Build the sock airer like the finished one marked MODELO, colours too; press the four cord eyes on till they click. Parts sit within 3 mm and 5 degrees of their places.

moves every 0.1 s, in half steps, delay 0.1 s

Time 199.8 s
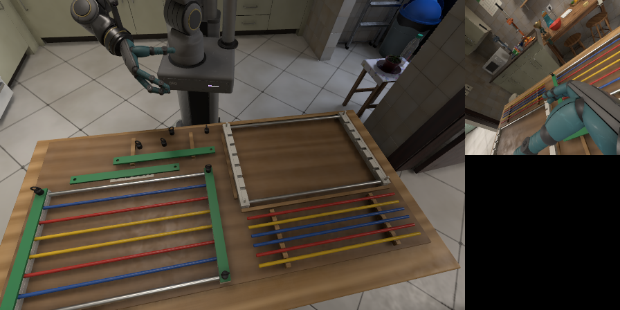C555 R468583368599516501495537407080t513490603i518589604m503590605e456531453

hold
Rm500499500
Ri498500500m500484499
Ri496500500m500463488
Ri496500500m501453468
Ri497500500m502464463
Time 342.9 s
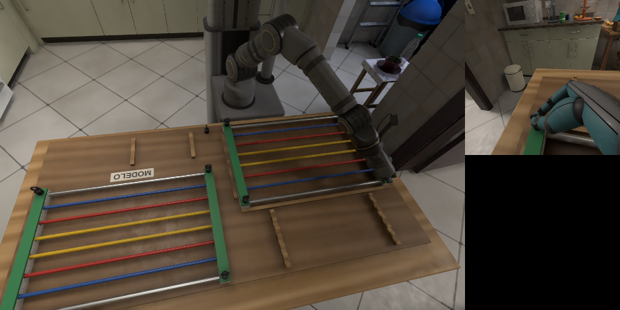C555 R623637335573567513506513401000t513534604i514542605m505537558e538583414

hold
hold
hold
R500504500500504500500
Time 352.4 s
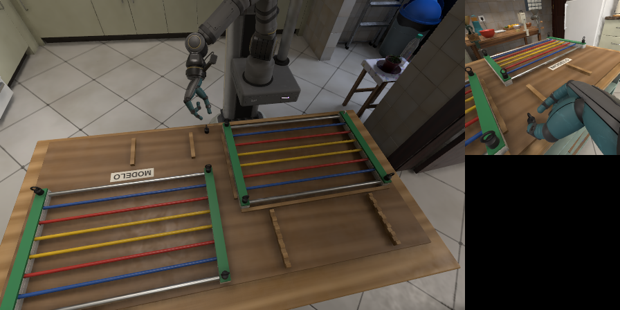C555 R485638387555567451426514435012t512522605i513557606m505536562e532570474

hold
R500500500
hold
R500500497
R503506491501504501500
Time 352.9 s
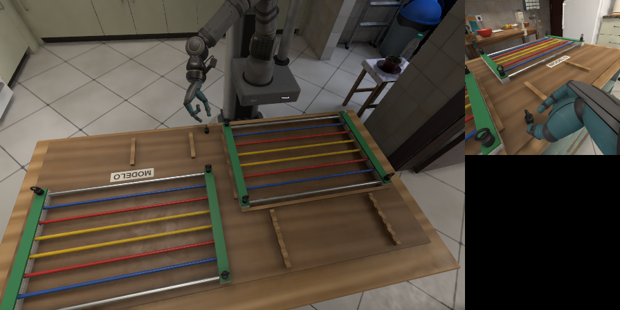C555 R485639387555567450425513435012t512522605i513557606m505536562e531570473

R505512486501506501500
R506520476
R508524469500504500500
R508522469
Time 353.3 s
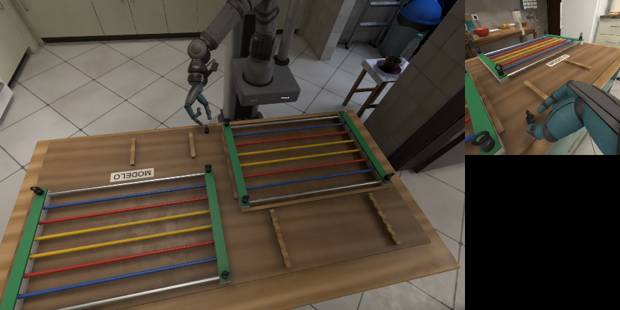C555 R485642385553568449423513437012t512522605i513557606m505536562e531571472

R507514479
R503506489
hold
hold
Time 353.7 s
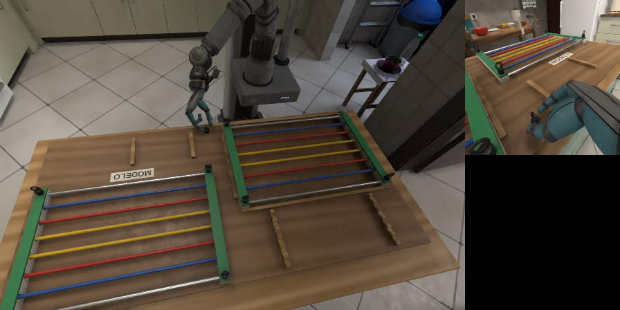C555 R486644381553568449423513438012t512522605i513557606m505536562e531572469

hold
Rt500504500i500496500
Rt500506500i500494500
Ri500494500
Rt500505500i501493500
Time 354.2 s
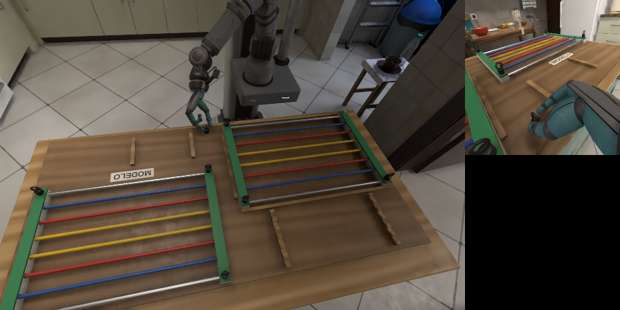C555 R486644381553568449423513438006t513526605i513553606m505536562e531572468

Rt500505500i501494500
Rt500505500i501493500
Rt500505500i501493499
Rt500505500
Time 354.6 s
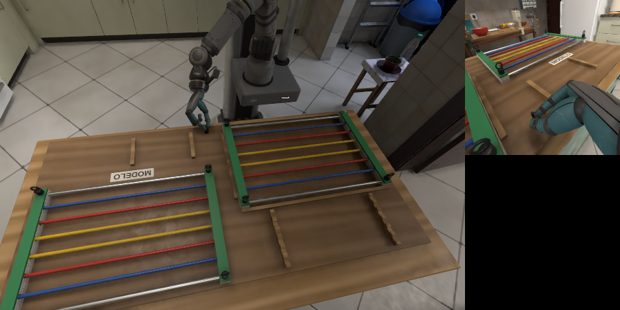C555 R486644381553568449423513438000t513531605i514547606m505536562e531572468

Rt500504500i500497499
Rt501504498i501495498m500500499
R501496499m500500498
R501478499t500504498i501494498m500500497
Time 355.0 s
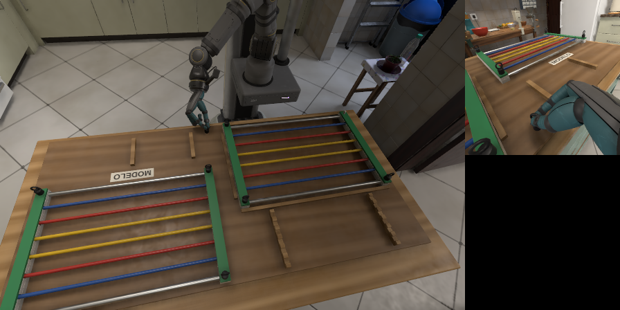C555 R486644381553568449423513438000t513534605i514542605m505536561e531572468

R501456499499498501500i500496499
R506426500500492500500m500500498
R514406502500486500500m500500498
R543406507500480500500
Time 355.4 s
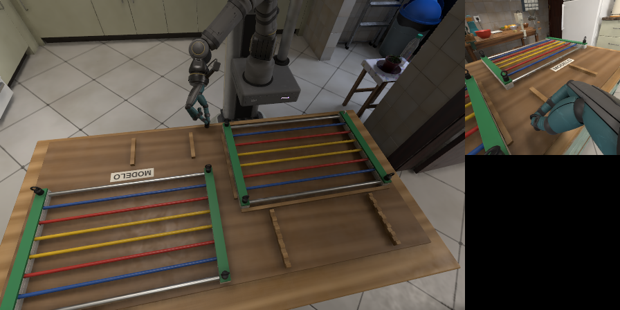C555 R487636381554568450424513436000t512534604i514542605m505536559e532571471

R577424512500476500500
R607452518500474500500
R621478521500472500500
R625492522500472500500
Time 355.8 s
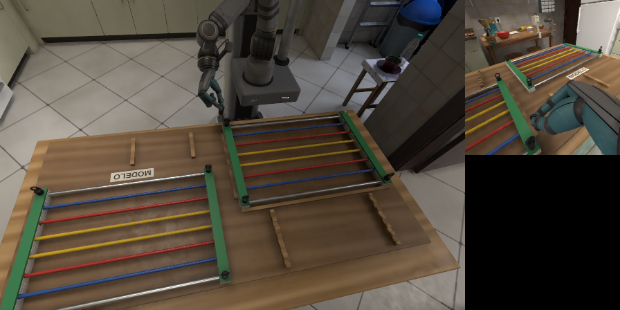C555 R500623383560568458434513426000t512533604i514542605m505536557e535568481

R628498522501472499500
R631500522501474499500
R631500522501474499500
R628500522500474500500
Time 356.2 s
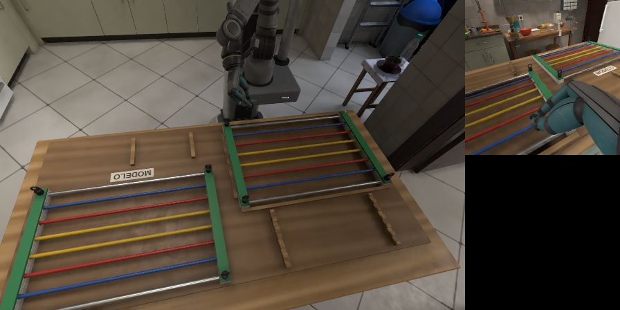C555 R523623388566568468446513417000t512533604i514542605m505536557e538568492

R628500522500472500500
R628500522500472500500
R628500522500474500500
R629500521500474500500t502504499
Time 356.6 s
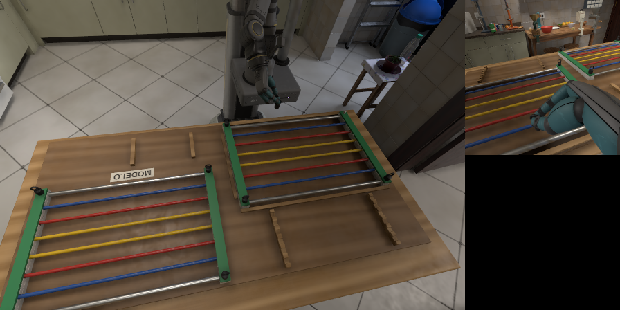C555 R546623392570568479460512409000t512533604i514542605m505536557e539568499

R629500521501474499500
R629500521501472499500
R628500522501472499500
R628500522500474500500
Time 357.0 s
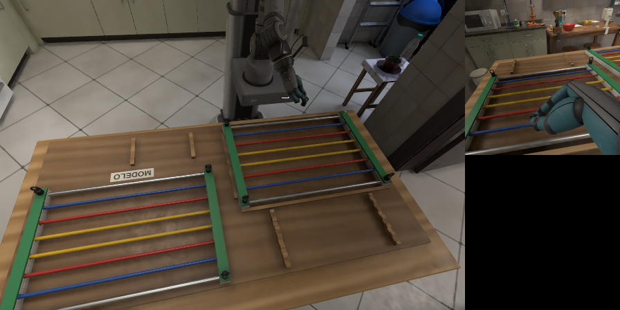C555 R568623396573568490475513404000t513533604i514542605m505536557e539569502

R628500522500474500500
R631500522500474500500
R629502521501474499500
R624514521501474499500
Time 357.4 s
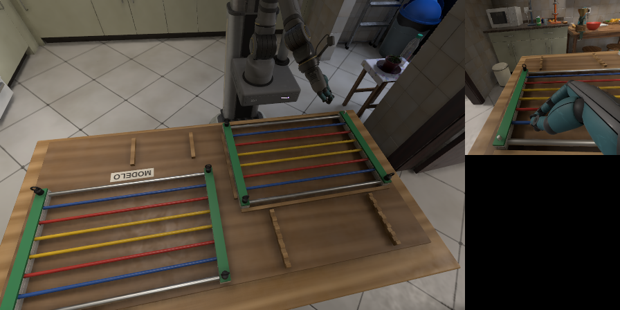C555 R591623400573568502490513401000t513533604i514542605m505536557e540568499

R609532518500476500500
R575550514500480500500
R541558506499486499500
R513544501
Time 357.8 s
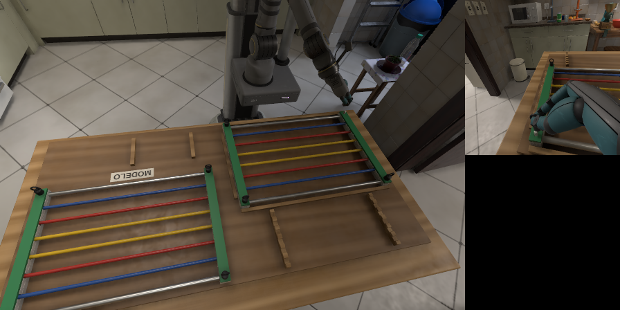C555 R609629403572568512504513401000t513533604i514542605m505536557e542567492

R501522499500496500500
R499506499
hold
hold
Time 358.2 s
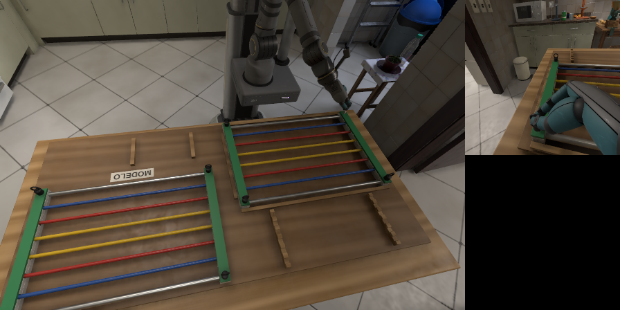C555 R610633404572568514507513401000t513533604i514542605m505536557e543567488

R500504497498496493500
R501508493497494486500
R501514493495494487500
R500516494
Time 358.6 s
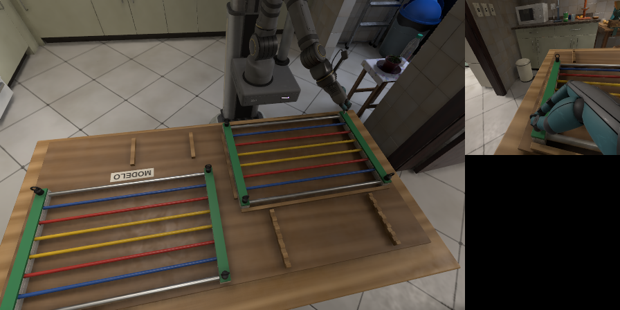C555 R610634403574565515509512401000t513533604i514542605m505536557e543567487

R499518499
R499516499
R497514500
R497512500503500500500
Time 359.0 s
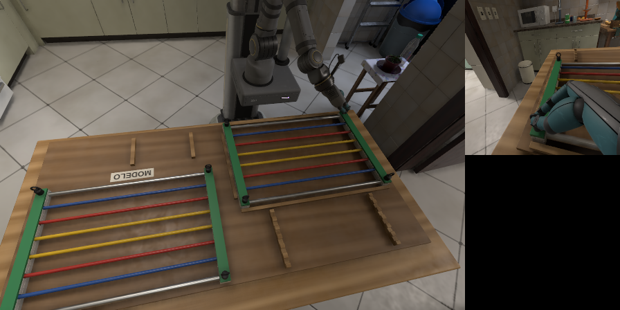C555 R610637403575564515511510401000t513533604i514542605m505536557e544568485

hold
Rt499505499
R500504500
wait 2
R499510501
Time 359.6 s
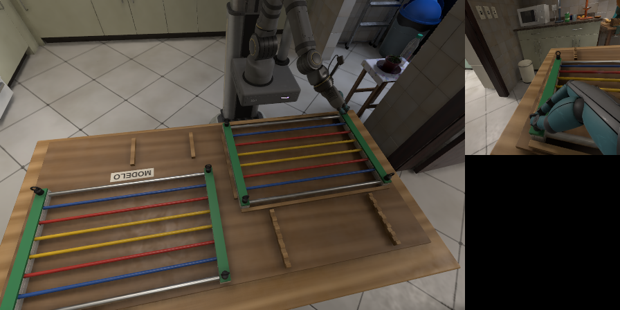C555 R610638403576564515511511401000t513533605i514541605m505536557e544568484

R500516503503498503500
R499520504
R499526504504498504500
hold
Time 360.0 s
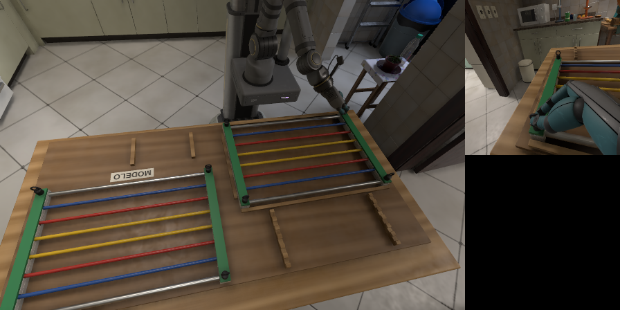C555 R610638403575564516511512401000t514533605i514541605m505536557e544568484

hold
R500512503500500503500
R501502501499500501500
R503494500
R501490499500500500500
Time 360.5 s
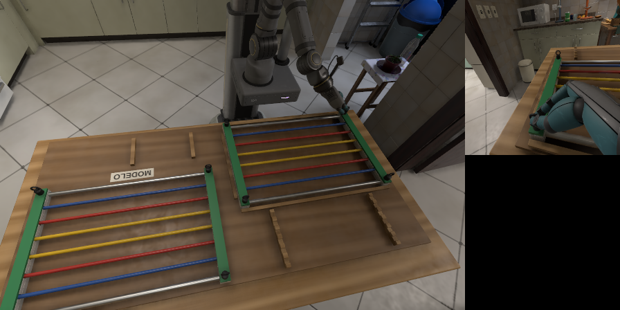C555 R610638403575564515511511401000t514533605i514541605m505536557e544568484

R501490499
hold
Rt502504499
R499496499
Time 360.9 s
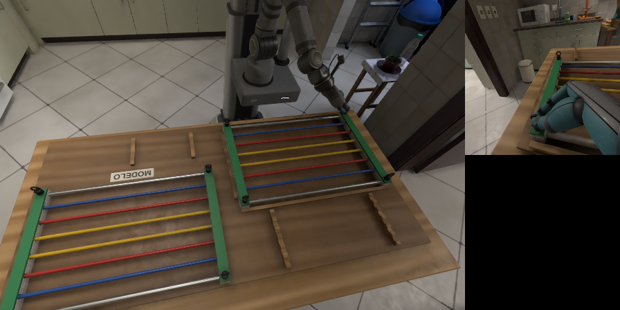C555 R610637403575564515511511401000t512534605i514542605m505536557e544568484

hold
Rt502508497i502490496
Rt504524489i505475487
Rt507538475i509463471m500500499
Rt509543464i511459459m500500498
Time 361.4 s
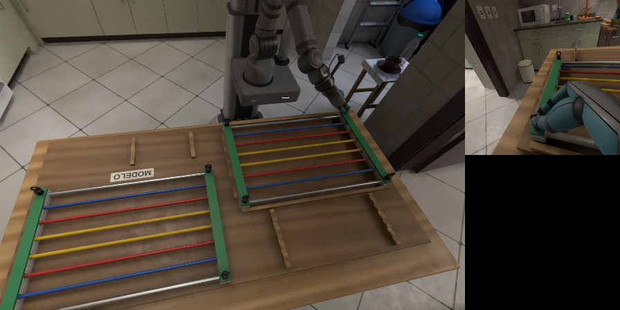C555 R610637403575564515511511401000t513535604i515540605m505536557e544568484

Rt508542466i510461463
Rt503523488i505478486
R499502499t500498501i500499500m500500501
R499504499t500498500i500501500
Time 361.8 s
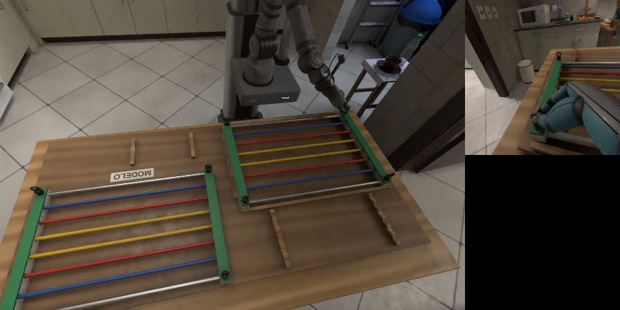C555 R610637403575564515511511401000t513536604i515540604m505536556e544568485

R499506499t500498500
Rt501498500i500501500m500500501
R499498499t501498500
R497484500t500491500i498513500m500500503
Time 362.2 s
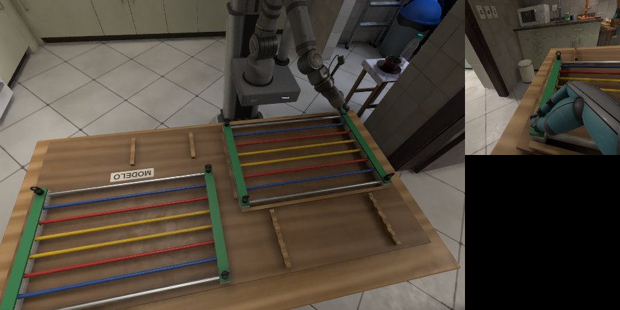C555 R610638403575564515511511401000t512532604i514541605m505536557e544568484

R499466501t500484499i498523499m500500504e485498516
R495444509497502497500t500481500i499524498m500500504
R492424520496502496500t500483500i499519500m500500502
R480414539t500491500i500509501m500500502
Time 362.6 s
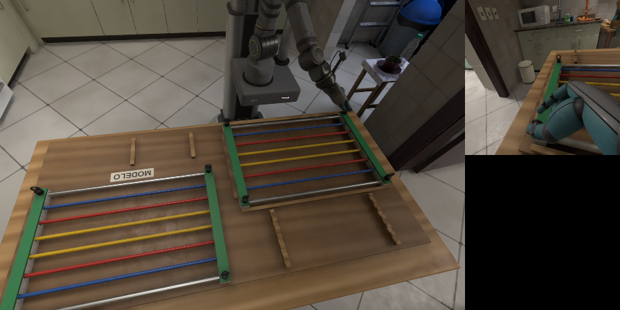C555 R610633403575564515511511401017t513518604i513559604m505536561e542567486

R472414562501500501500t500498500i500503501
R465420577
R463426583t500501500
R464436579
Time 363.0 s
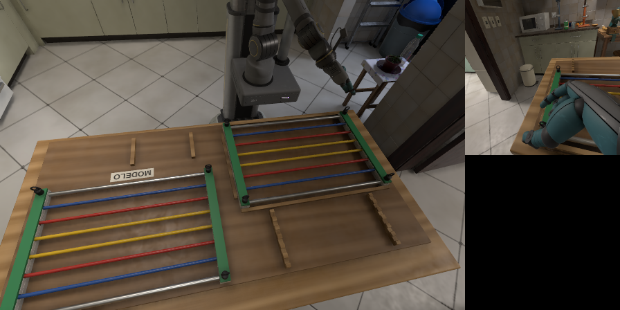C555 R606618412576563514510510401029t513510604i513568605m505536562e534569501

R469446567
R479462546501498501500e482524551
R488478524e486512523
hold
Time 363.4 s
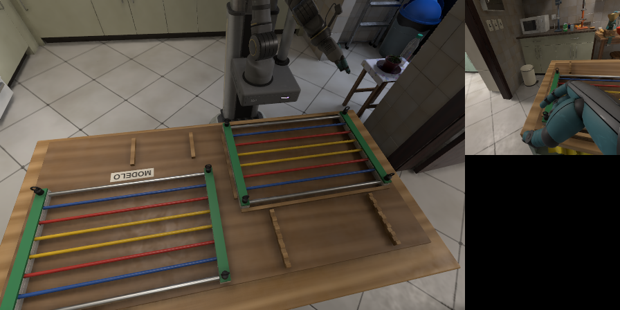C555 R601608425576564514510510401029t513511604i513568605m505536563e530574516

hold
hold
hold
hold
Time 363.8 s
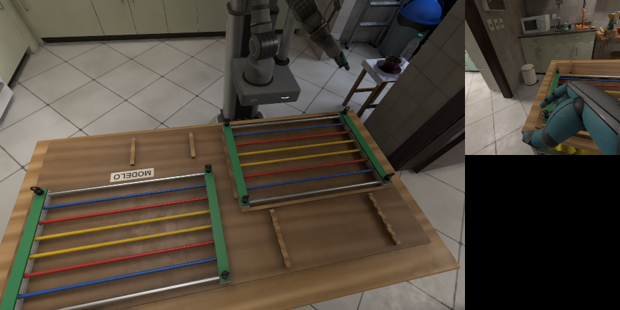C555 R600607426575564515510510401029t513511604i513568605m505536563e529574517

hold
hold
hold
hold
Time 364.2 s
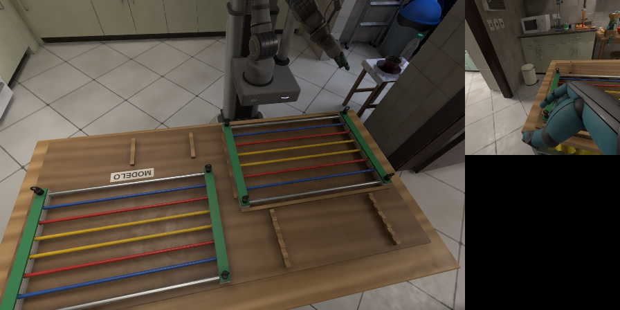C555 R600607426575564515511510401029t513511604i513568605m505536563e529574516

hold
hold
hold
hold
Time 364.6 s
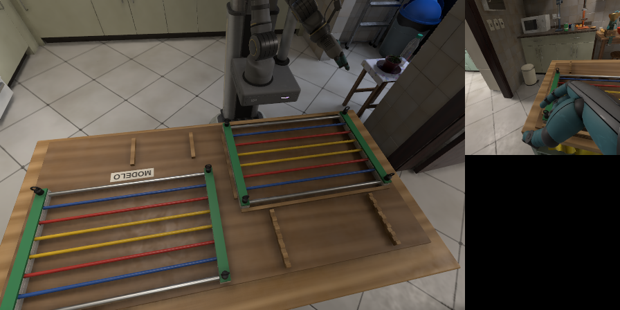C555 R600607426575564515511510401029t513511604i513568605m505536563e529574516

done
